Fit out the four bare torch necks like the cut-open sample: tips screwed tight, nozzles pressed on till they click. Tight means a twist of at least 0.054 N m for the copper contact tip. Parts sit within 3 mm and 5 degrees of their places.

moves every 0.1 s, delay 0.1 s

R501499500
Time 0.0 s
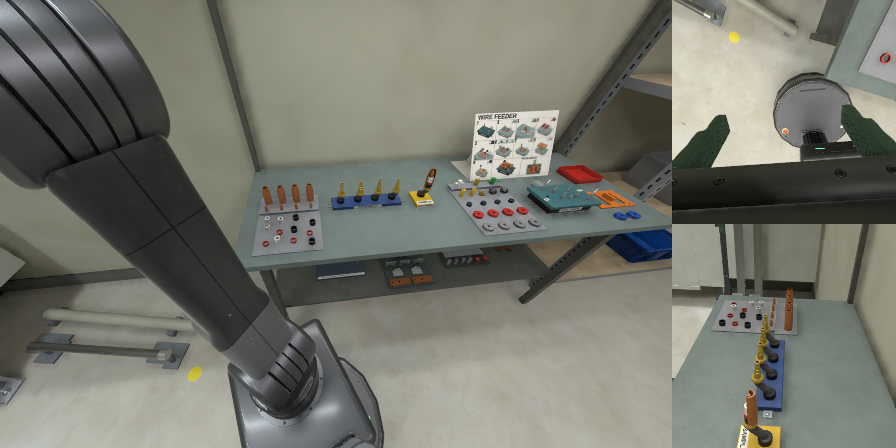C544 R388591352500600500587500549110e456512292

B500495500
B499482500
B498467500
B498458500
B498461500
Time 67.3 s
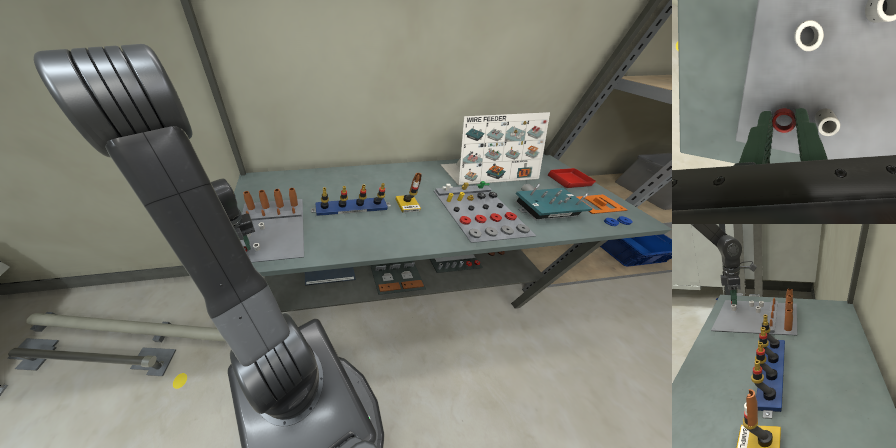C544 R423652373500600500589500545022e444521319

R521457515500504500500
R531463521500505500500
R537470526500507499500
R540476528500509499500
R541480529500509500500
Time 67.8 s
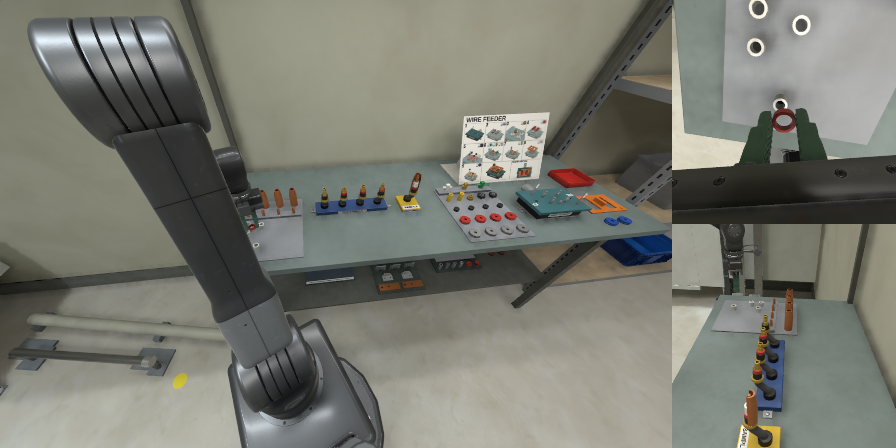C544 R435632382500600500593500538022e456516313

R542483530500509500500
R543485531500510499500
R544487531500510499500
R544489530501510499500
R544491530501510499500
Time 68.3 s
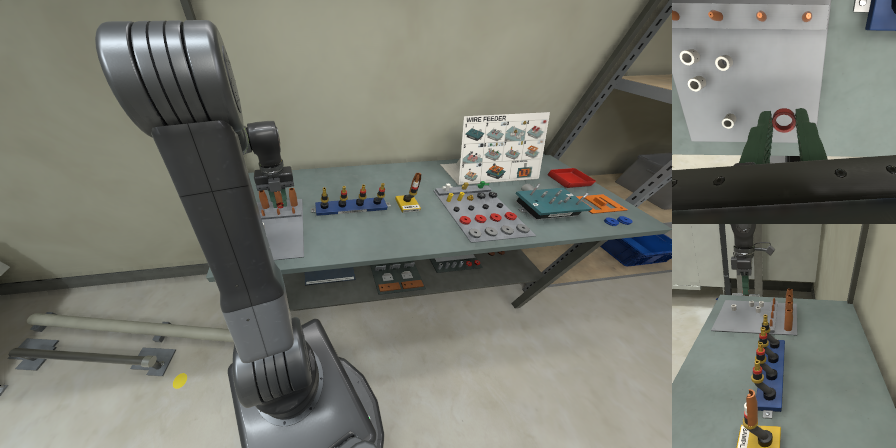C544 R458623399500600499598500521022e463517320

R544493530500510500500
R544494531500509500500
R542496530501508499500
R539499528501507499500
R532502522500506500500
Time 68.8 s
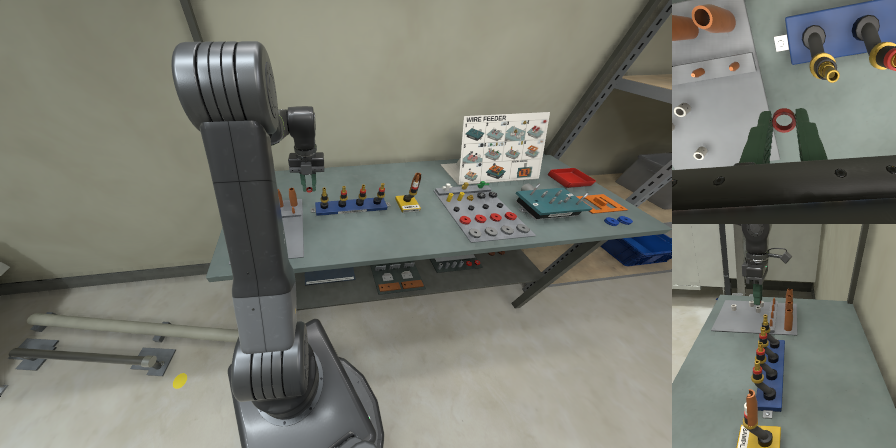C545 R481620415500600500600500504022e471522332

R522505514500506500500
R512504507
R504502502501502499500
hold
hold
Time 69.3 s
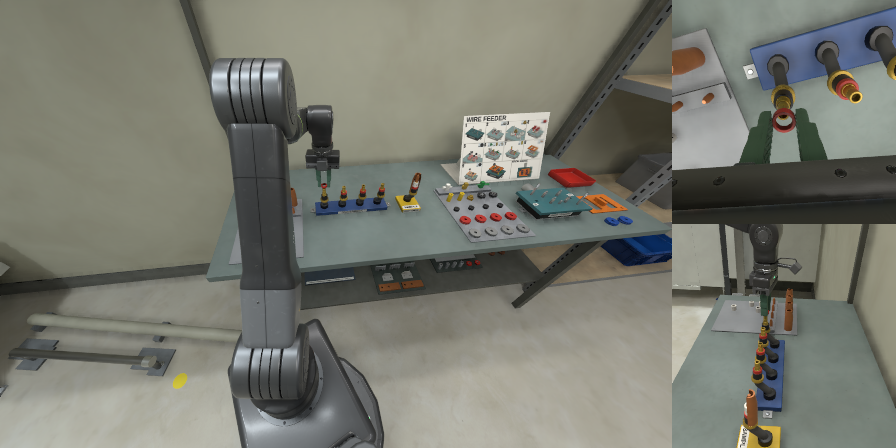C545 R491622423500600500600500495022e475527339

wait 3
R499498498
R499498497
hold
R499499498
hold
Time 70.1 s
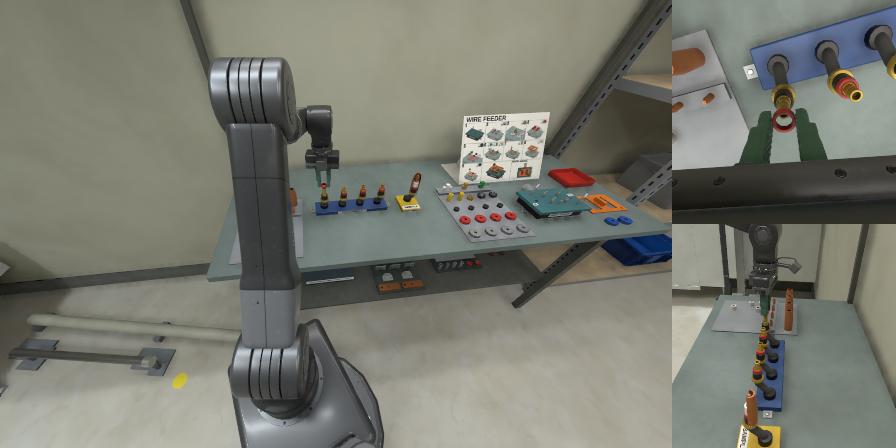C545 R491622423500600500600500495022e474526339

R499500499
R500504499
R500509499
R500513499
R500514499
R500512499
